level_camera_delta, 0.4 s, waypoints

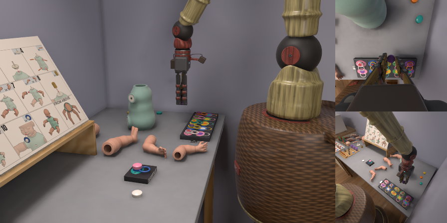R 58 329 1262, 0 100 0, 21 0 98, 25. Base. Camera 437, 0 29 96, 100 1 0

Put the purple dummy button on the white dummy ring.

R522517382499500499490 B500500500
